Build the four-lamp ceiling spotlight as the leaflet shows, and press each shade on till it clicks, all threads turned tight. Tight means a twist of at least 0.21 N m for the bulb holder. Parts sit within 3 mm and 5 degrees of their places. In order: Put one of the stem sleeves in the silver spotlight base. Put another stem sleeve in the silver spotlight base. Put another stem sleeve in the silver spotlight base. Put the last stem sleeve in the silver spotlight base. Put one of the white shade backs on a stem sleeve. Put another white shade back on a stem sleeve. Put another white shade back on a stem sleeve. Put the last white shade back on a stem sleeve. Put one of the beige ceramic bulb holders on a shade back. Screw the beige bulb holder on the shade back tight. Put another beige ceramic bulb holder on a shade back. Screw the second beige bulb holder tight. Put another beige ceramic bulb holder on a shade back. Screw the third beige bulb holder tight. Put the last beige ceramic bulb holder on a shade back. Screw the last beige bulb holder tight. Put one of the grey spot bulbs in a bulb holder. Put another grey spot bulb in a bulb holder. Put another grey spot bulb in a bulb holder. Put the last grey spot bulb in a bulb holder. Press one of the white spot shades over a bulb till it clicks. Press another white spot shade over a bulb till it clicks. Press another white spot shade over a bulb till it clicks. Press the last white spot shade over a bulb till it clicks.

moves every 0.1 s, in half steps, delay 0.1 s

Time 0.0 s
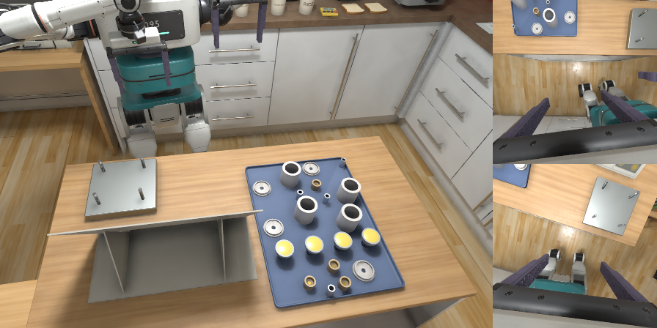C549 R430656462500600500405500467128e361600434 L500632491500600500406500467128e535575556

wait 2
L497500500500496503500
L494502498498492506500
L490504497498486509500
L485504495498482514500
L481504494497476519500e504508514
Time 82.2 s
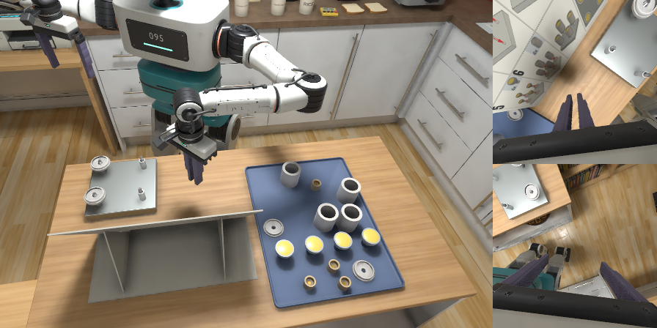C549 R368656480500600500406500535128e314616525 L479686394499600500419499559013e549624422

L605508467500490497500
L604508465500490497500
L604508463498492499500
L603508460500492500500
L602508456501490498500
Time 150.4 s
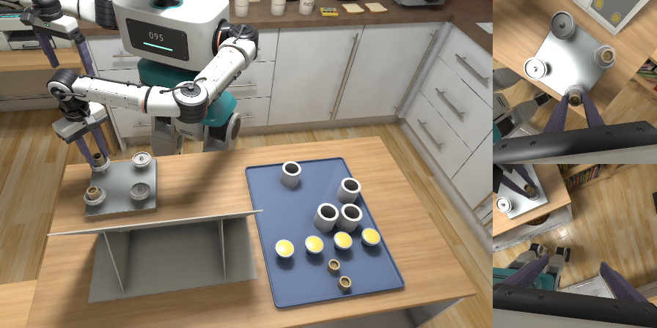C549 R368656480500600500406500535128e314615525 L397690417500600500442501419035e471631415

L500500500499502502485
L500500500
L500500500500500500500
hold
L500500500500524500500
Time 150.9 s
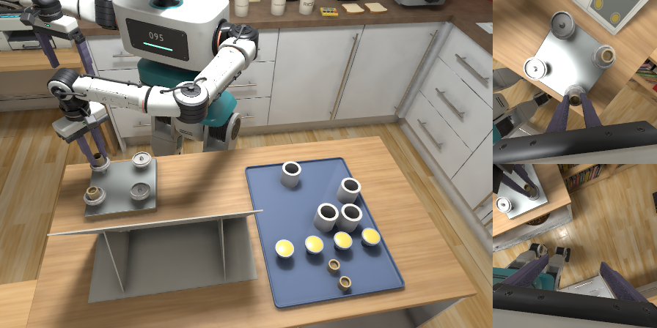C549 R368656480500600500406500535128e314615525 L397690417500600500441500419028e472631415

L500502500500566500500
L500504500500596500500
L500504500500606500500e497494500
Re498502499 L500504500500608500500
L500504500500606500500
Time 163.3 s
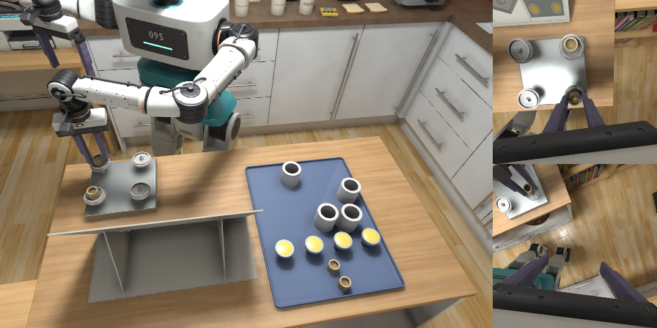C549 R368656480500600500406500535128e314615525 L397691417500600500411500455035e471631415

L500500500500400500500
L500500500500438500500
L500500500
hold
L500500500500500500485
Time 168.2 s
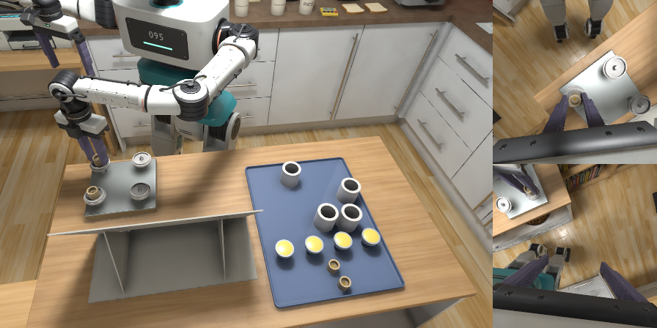C549 R368656480500600500406500535128e314616525 L397691417500600500599500487035e472629414

L500500500500394500500
L500500500500394500500
L500500500500396500500e497498500
L500500500501396498500
L500500500501394498500
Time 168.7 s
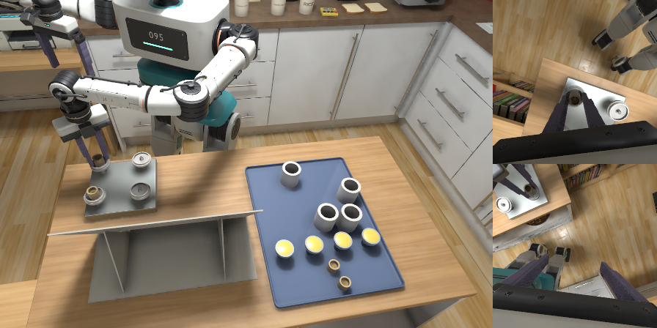C549 R368656480500600500406500535128e314615525 L397691417500600500565500576035e472629414

L500502500500394500500
L500500500500396500500e497498500
L500500500500396500500
L500500500500394500500
L502500501500394500500e501500498
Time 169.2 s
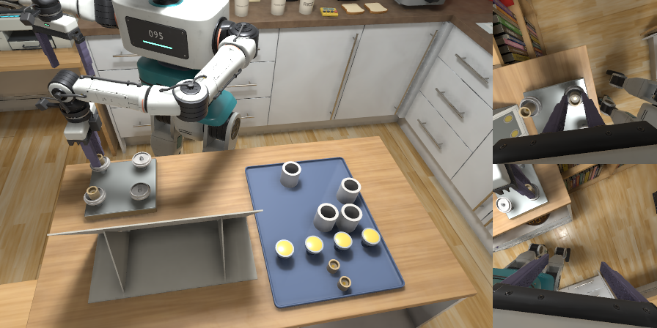C549 R368656480500600500406500535128e314615525 L397691417500600500473500596035e472630415

L500498500500394500500
L500498500501396498500
L500500500500396500500
L500502500500394500500
L500500500500394500500e503500500
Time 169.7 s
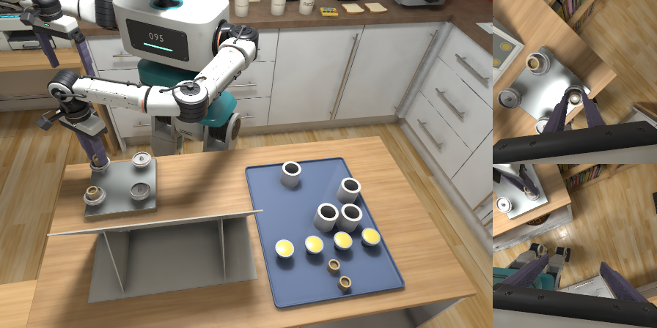C549 R368656480500600500406500535128e314616524 L397691417500600500404500530035e472631415

L500500500500396500500
L500500500500396500500
L500500500500394500500
L500500500500402500500e503500500
L500500500500440500500
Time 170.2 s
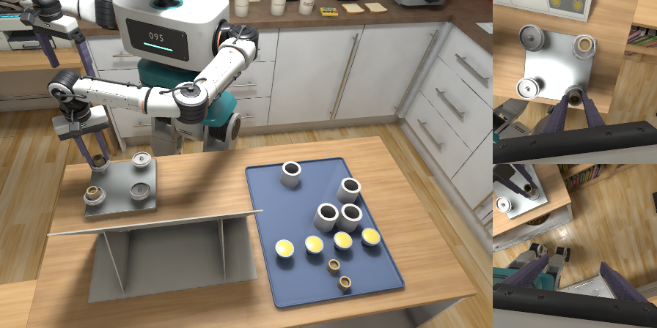C549 R368656480500600500406500535128e314616525 L397691417500600500423500437035e472632415

L500500500500478500500
L500502500
L500500500500500500485
hold
hold
hold
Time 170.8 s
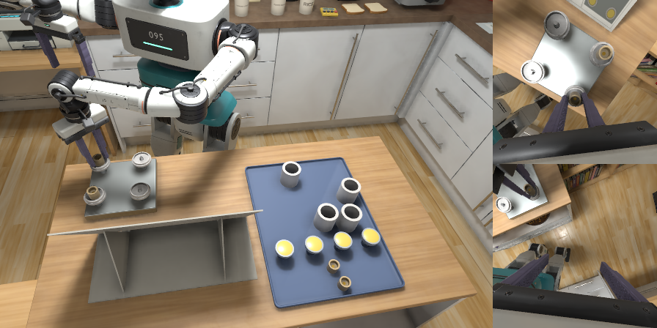C549 R368656480500600500406500535128e314616525 L397691417500600500436500423035e471631415

hold
hold
L500500500500508500500
L500500500500544500490
L500502500500584500500
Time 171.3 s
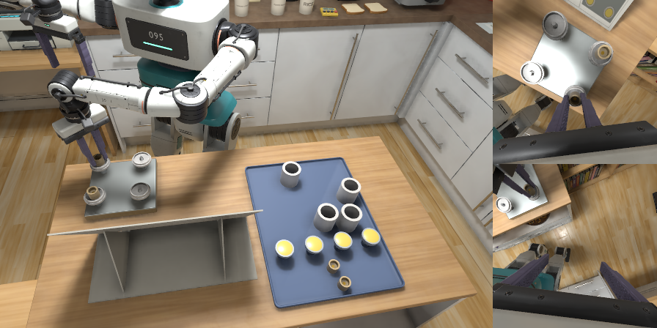C549 R368656480500600500406500535128e314616525 L397691417500600500426500433028e471631415

L500502500500600500500
L500502500500604500500e507494498
L500502500500604500500
L500502500500604500500
L500502500502604501500
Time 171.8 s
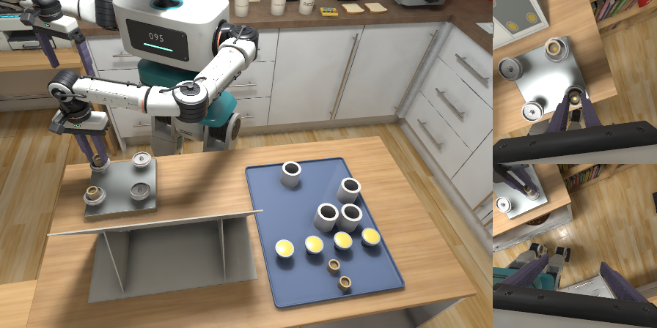C549 R368656480500600500406500535128e314616524 L397691417500600500403500523028e472631415

L500504500500604500500e500494500
L500504500500604500500
L500504500500606500500
L500504500500606500500
L500504500500604500500
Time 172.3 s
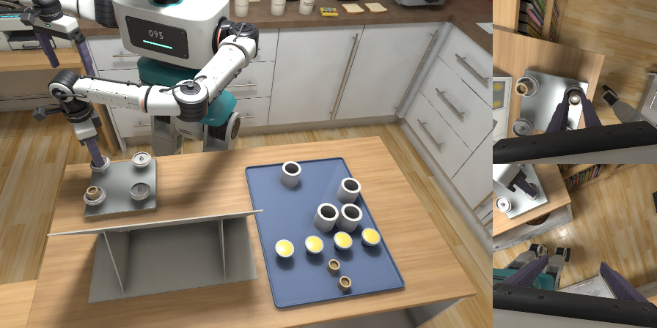C549 R368656480500600500406500535128e314615525 L397691417500600500466500594028e472630415

L500504500500604500500e501494498
L500504500500604500500
L500506500500604500500
L500506500500604500500
L500506500500604500500
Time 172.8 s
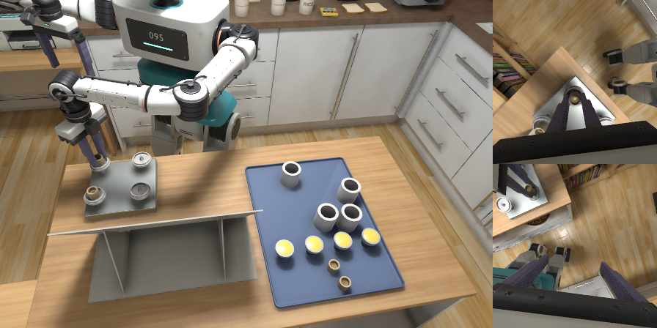C549 R368656480500600500406500535128e314616525 L397691417500600500559500581028e472630414

L500506500500598500500e497496500
L500506500500562500500
hold
L500506500500506500500
hold
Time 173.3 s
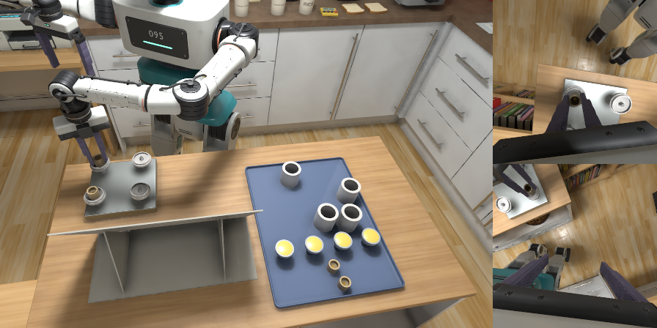C549 R368656480500600500406500535128e314615525 L397691417500600500589500546028e472629414

hold
L500506500500502500517
hold
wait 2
L501496498
L506482500
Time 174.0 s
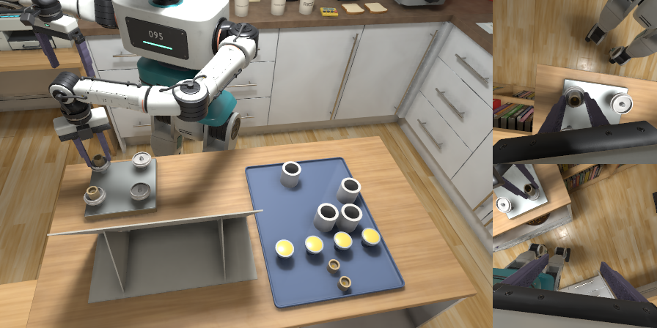C549 R368656480500600500406500535128e314615525 L397692417500600500589500545045e472629414

L514466499
L538462496502490501500
L565466492504478501500
L583480490507470504500
L591494489507468504500
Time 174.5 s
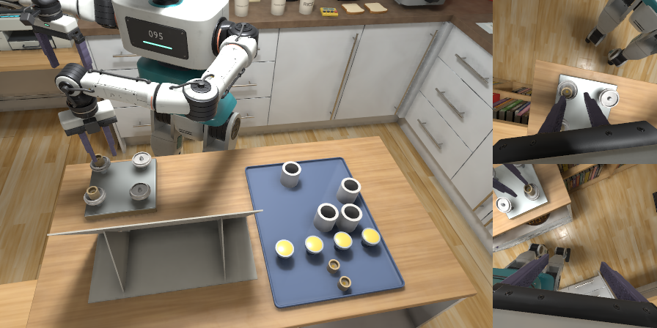C549 R368656480500600500406500535128e314615525 L407684415498600502584501555045e486627410

L593502490507466504500e605508485
L593504490507464504500e606506494
L593504490507464504500
L594504489508466507500
L594504489508466507500
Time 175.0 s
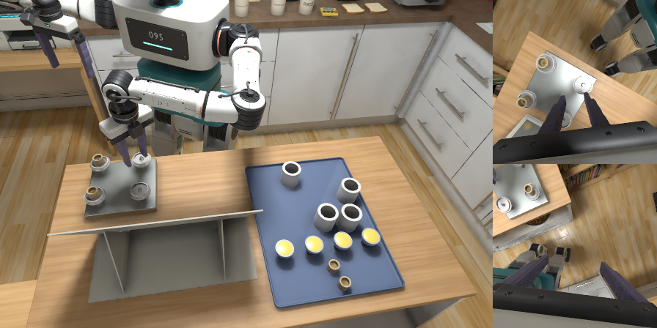C549 R368656480500600500406500535128e314616525 L432684412491599506562501579045e516630409

L594502489506466505500
L591502489505466504500
L593502487503466505500
L591504486505466507500e601494555
L591504483503466508500e595492564
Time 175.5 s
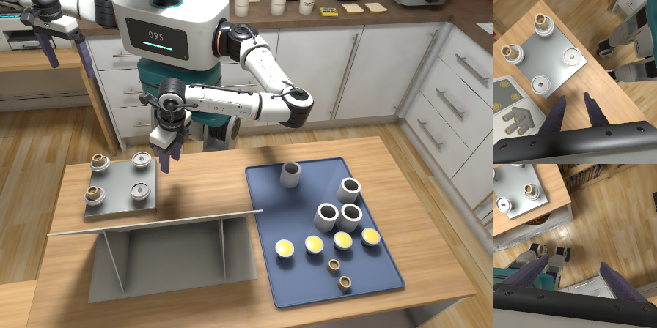C549 R368656480500600500406500535128e314616525 L458685408482598506533501594045e545632420

L589502479502466507500
L590502475502466507500
L590502472502466507500
L588502468501464508500
L588502462499464507500
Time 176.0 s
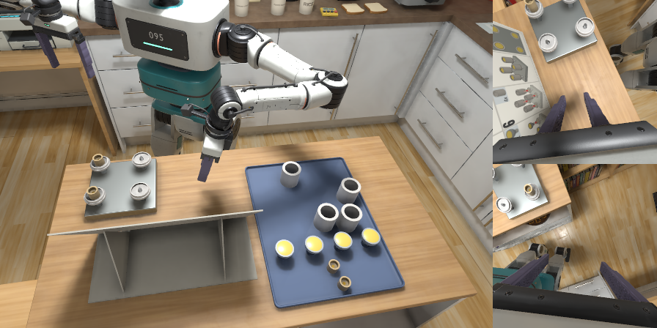C549 R368656480500600500406500535128e314616525 L482686402474596500501500600045e567630440

L586502458499466507500
L585504454499466507500
L583502450498466506500
L580502447498466506500
L578502443496466507500
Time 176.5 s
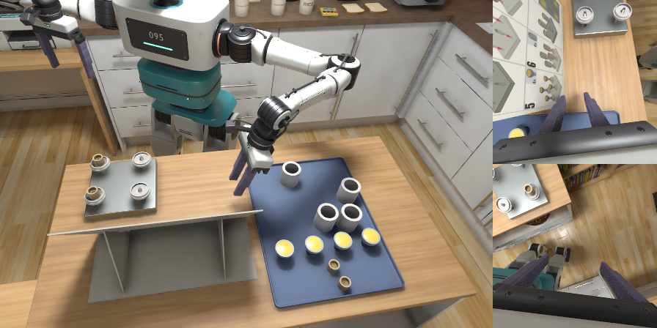C549 R368656480500600500406500535128e314616525 L506686389468594490468500595045e575628455

L576502439496464507500
L576502436495464506500
L575502435495466506500
L575502435495466506500
L575502435493464505500
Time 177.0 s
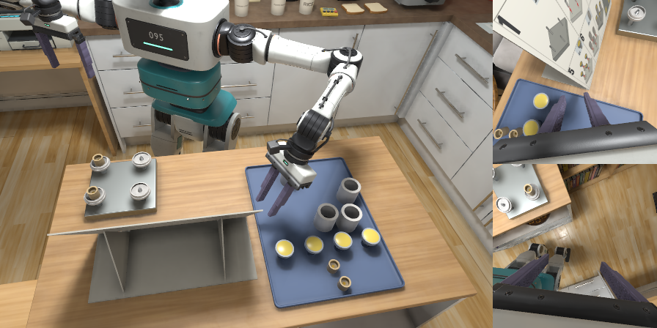C549 R368656480500600500406500535128e314616525 L526687372467591476440499580045e576627458

L577502435493464505500
L577502435492466503500
L577502435492466503500
L576502436492464503500
L575502435492464503500
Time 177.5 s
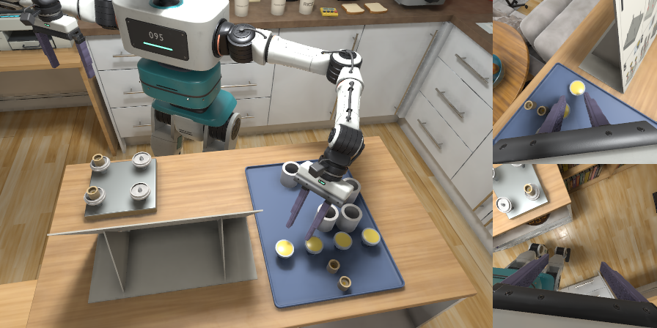C549 R368656480500600500406500535128e314616525 L547687354473588460417499556045e575628454

L577500435492464503500
L577500435492466501500
L573502439492466501500
L564506447492466501500e487504473
L550510461493476499500e490500478
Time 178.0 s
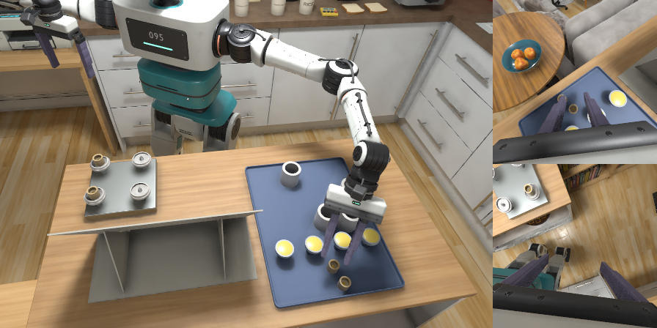C549 R368656480500600500406500535128e314615525 L567688337485584448403499526045e571631446

L533510473496486499500
L516506485
L504502495
hold
hold
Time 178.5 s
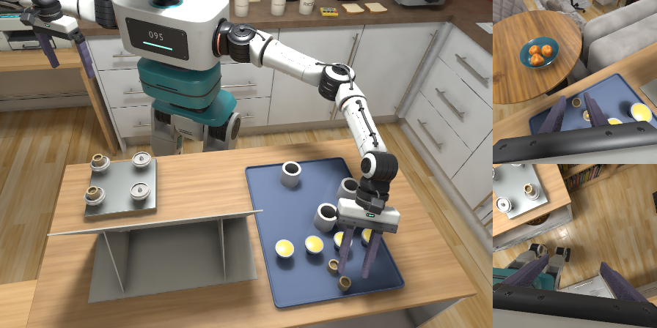C549 R368656480500600500406500535128e314615525 L573690332490583445402500517045e569631444

hold
L498518499
L500536497
L500554497
L500560500
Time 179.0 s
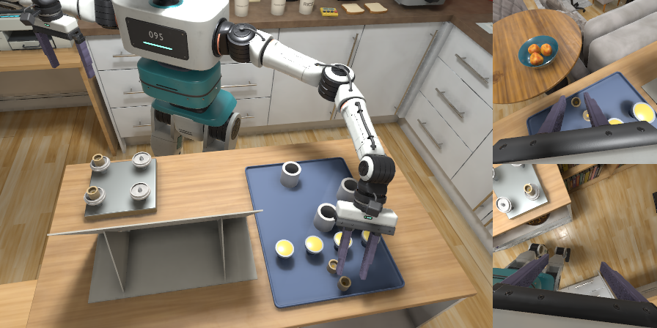C549 R368656480500600500406500535128e314615525 L573695331490583445402500517045e568633443

L499552502
L499536502
L500518500
hold
L500500500
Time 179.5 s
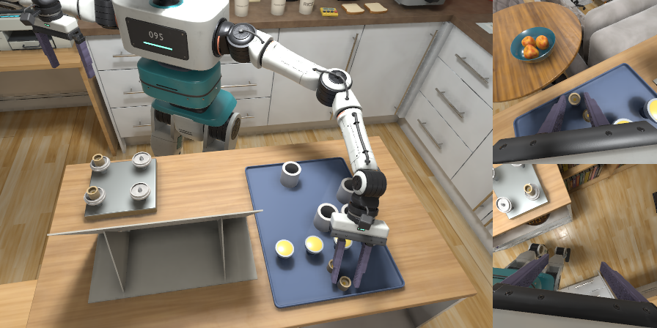C549 R368656480500600500406500535128e314615525 L573705332490583445402500517045e568635442

L500500500500500500473
hold
hold
hold
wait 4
L499482502
